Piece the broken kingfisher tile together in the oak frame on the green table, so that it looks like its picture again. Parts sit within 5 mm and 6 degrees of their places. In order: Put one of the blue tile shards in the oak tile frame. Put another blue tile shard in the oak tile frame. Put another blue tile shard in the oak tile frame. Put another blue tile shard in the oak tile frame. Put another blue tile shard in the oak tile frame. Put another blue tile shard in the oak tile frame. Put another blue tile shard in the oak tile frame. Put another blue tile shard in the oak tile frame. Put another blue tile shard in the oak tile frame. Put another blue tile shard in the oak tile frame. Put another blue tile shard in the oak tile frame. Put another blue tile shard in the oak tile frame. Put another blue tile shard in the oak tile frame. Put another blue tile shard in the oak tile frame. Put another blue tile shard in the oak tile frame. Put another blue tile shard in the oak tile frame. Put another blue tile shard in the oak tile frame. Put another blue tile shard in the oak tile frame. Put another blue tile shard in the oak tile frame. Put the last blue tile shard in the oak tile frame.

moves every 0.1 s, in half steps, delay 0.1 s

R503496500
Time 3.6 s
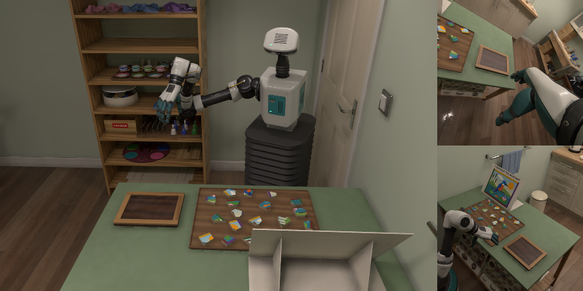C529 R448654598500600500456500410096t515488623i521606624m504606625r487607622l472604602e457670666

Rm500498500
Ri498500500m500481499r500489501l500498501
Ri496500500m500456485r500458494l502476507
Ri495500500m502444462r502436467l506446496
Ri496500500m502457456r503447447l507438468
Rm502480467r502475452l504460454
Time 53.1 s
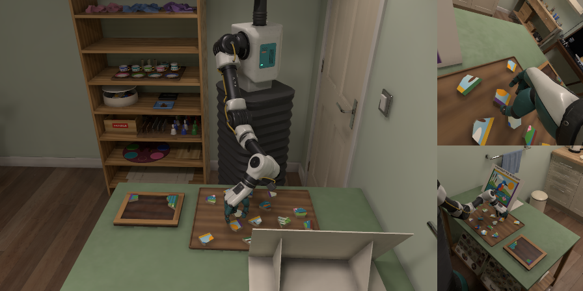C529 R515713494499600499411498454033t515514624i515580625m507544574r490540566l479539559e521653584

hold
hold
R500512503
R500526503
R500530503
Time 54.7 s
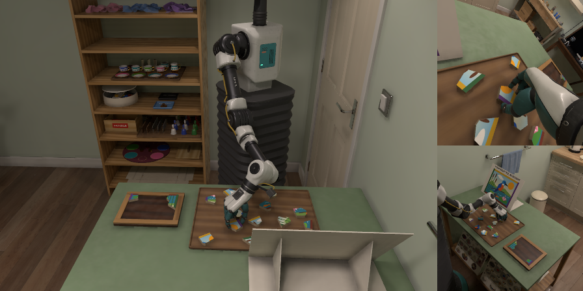C529 R515719494499600499411498454025t515519625i515574626m507544574r490540566l479539559e522653583

Rt501500500i500499500
Rt501504499i501495499m500500499r500500499l500500499
Rt501505499i501494499m500500497r500500497l500500497
Rt500507499i501493499
Rm500500497r500500497
Rm500500497r500500497l501501498
Rm500500497l501501498
Rm500500497r500501498l500501498
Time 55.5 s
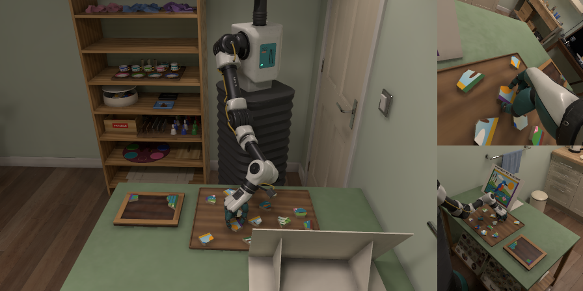C529 R515719494499600499411498454023t515520624i515573625m507544569r490540561l479540555e522653583

R500494503
R500480503
R500464503m500500499r500501498
R501448501
R503444503
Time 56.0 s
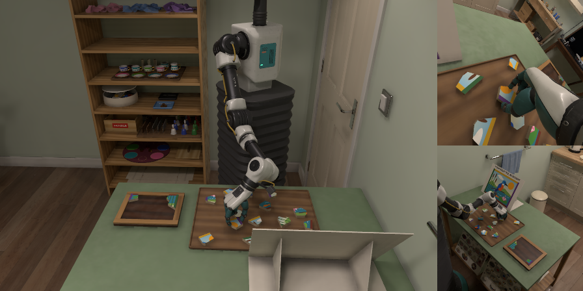C529 R515715494499600499411498454023t515520624i515573625m507544567r490541560l478541554e521653584

R501460504
hold
hold
hold
B499499501
B496497503
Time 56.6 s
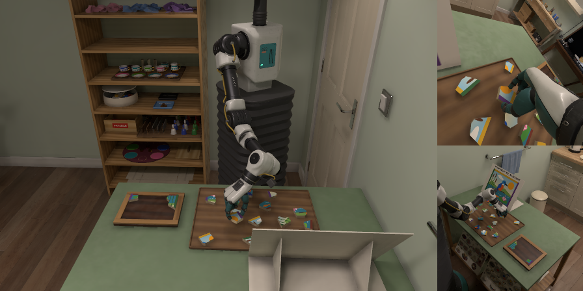C529 R515709494499600499411498454023t515520624i515573625m507544566r490541559l478541554e520654585

B492494507
B488491510
R497494503 B484487513
B480484517
B476480520
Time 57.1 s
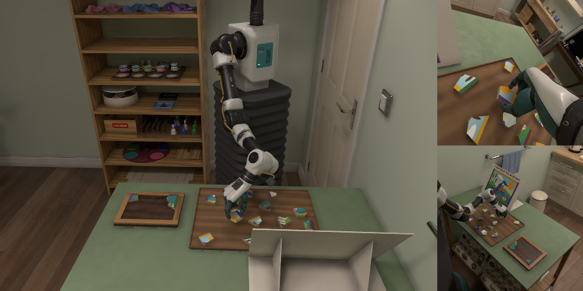C529 R514709496499600499413498451023t515520624i515573625m507544566r490541559l478541554e515654588

B473478523
B471475525
B467473528
B465471530
B463469532
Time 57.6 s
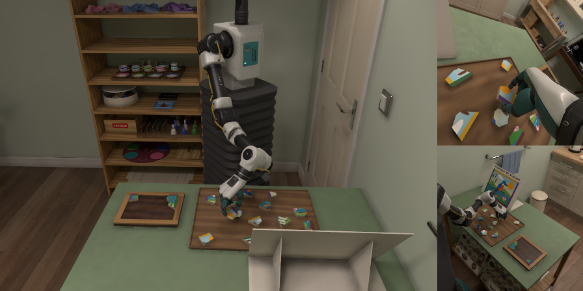C529 R510709501499600499418498444023t515520624i515573625m507544566r490541559l478541554e502654592

B461467534
B460467534
B459465535
B459465535
B458465536
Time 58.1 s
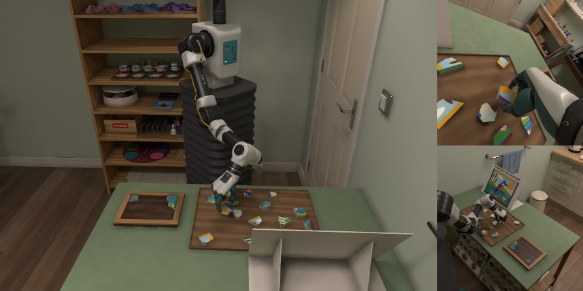C529 R504709507499600499425498434023t515520624i515573625m507544566r490541559l478541554e485654597

B460466535
B460466535
B461467533
B462468532
B465471530
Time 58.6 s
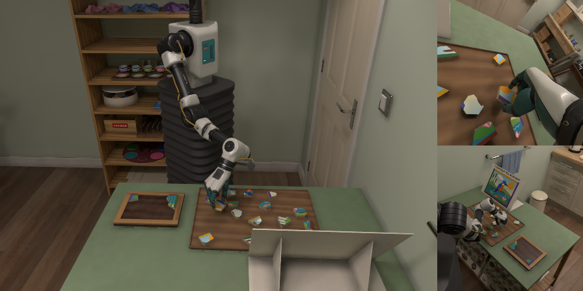C529 R497709513499600499434498425023t515520624i515573625m507544566r490541559l478541554e467654599

B467473529
B470475526
B473477523
R501498501t502506499 B476480520
B479483518
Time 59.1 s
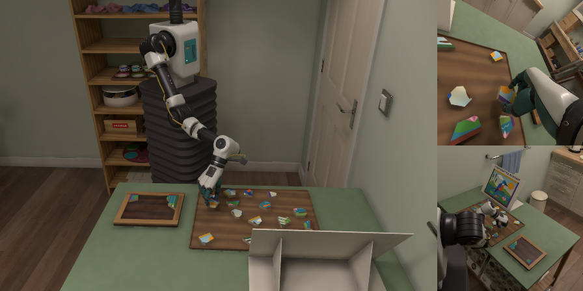C529 R491709516499600499442498419023t515520624i515573625m507544566r490541559l478541554e454654600

B483487515
B487490511
B492493507
B496496504
hold
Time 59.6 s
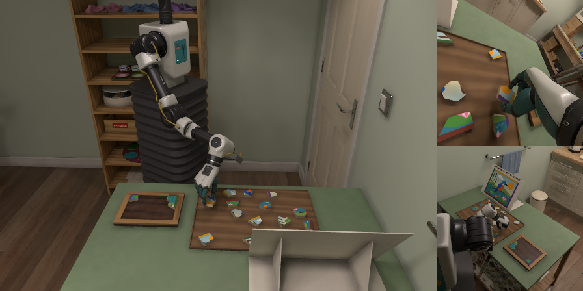C529 R489709518499600498445498416023t516520624i515573625m507544566r490541559l478541554e449654600

Rt499506499
hold
hold
hold
R490490501500492500500
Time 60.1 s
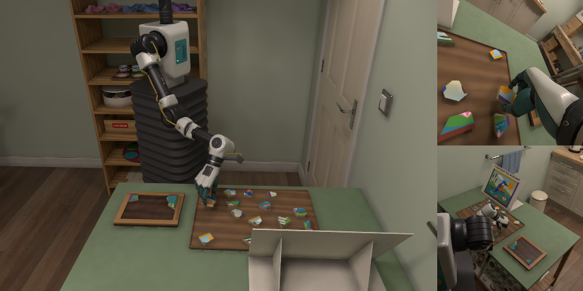C529 R489709518499600499445498416023t515520624i515573625m507544566r490541559l478541554e449654599

R480484499500482500500
R469482496500472500500
R461482493500464500500
R456484494500460500500
R455486493500458500500
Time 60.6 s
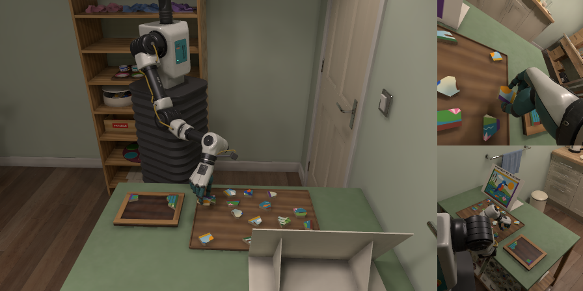C529 R483706516499600499463499407023t515520624i515573625m507544566r490541559l478541554e436659600

R455488493499458499500
R456490491499460499500
R455492490500460500500
R455492490500460500500
R452494490500458500500
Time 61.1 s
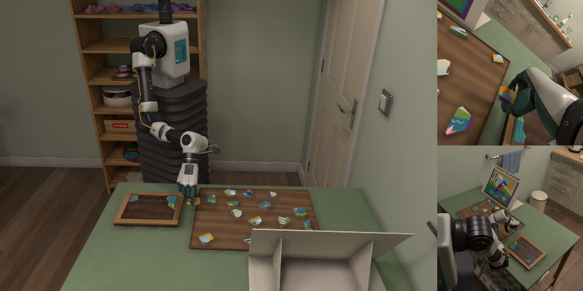C529 R473705514500600498494498400023t515520624i515573625m507544566r490541559l478541554e419661599

R452494490500458500500
R454494488500460500500
R454494488500460500500
R452496490500460500500
R452498490500460500500
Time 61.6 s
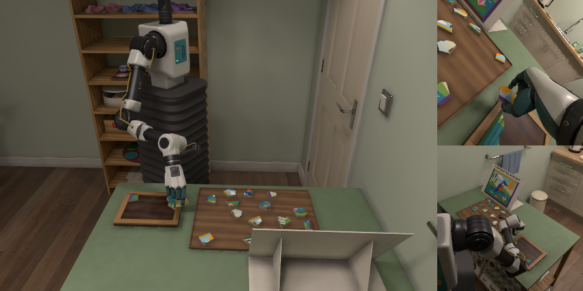C529 R461704511500600498530498405023t515520624i515573625m507544566r490541559l478541554e397655593

R449498490501460499500
R449498490501458499500
R448500491499458499500
R446502492500460500500
R445502494500460500500
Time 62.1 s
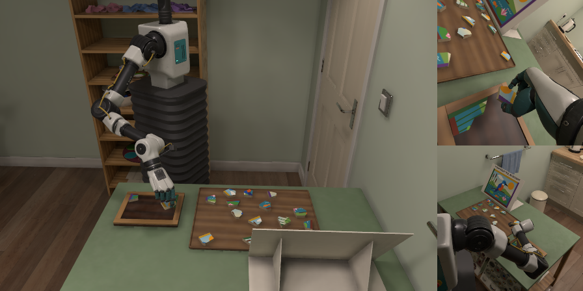C529 R447705508501600498564498423023t515520624i515573625m507544566r490541559l478541554e375637583

R446500492500460500500
R446502495500460500500
R449502498500462500500
R449504501500464500500
R449504501501464501500
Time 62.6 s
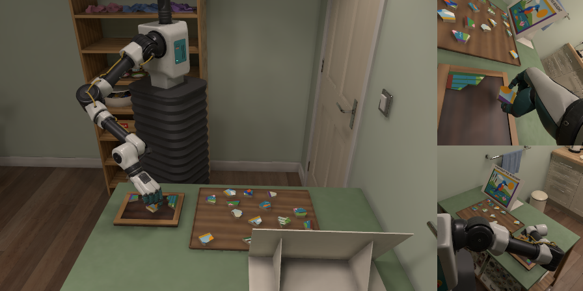C529 R434707507501600499586498449023t515520624i515573625m507544566r490541559l478541554e368619575

R448504502501464501500
R446504504503460500500
R446506507501458499500
R445508508501458499500
R445508508500460500500
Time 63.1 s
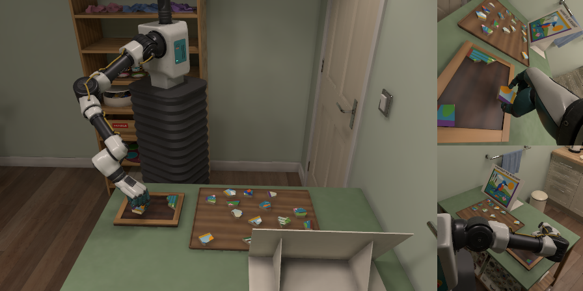C529 R420709507502600499598498479023t515520624i515573625m507544566r490541559l478541554e371616571

R449508507500464500500
R460508507500472500500
R473510506501480501500t502506499i500494499
R486506505501488501500
hold
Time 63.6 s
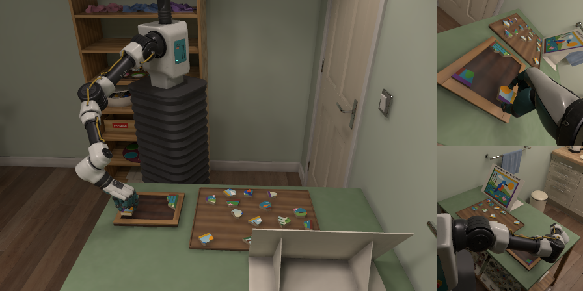C529 R410712508502600500600498502023t515520624i515573625m507544566r490541559l478541554e375621571

hold
R501496504
Rt499506499
hold
hold
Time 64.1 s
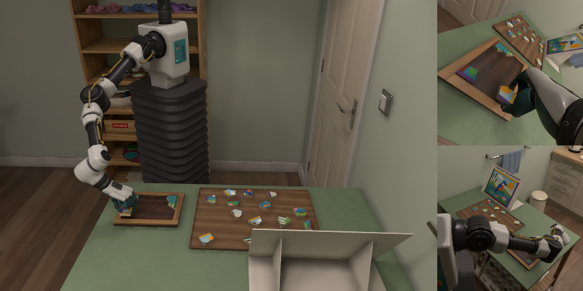C529 R409713508502600500600498505023t516520624i515573625m507544566r490541559l478541554e376622571

R503494503
hold
hold
R501494504
hold
hold
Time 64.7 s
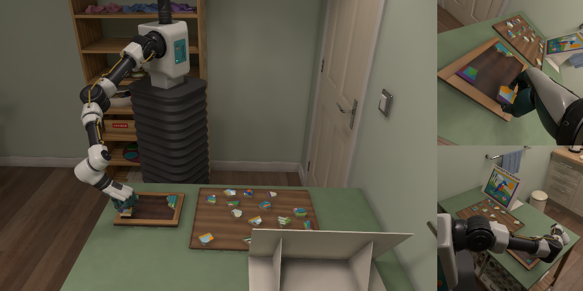C529 R409712508502600500600498505023t515520624i515573625m507544566r490541559l478541554e376622571

R501498504499498499500
R503502503
R503510503
R503514503500498500500
R503514506
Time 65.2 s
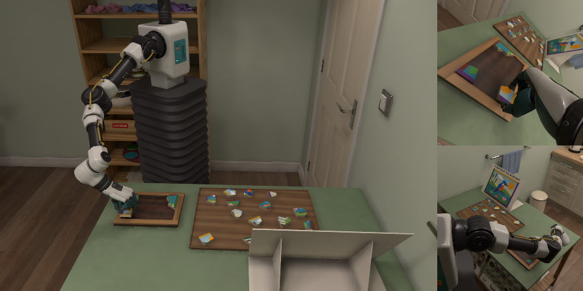C529 R409715508503600500600497506023t515520624i515573625m507544566r490541559l478541554e378625571

R503506506
hold
R500496503
R500496500500500508500
R501498499499500514500
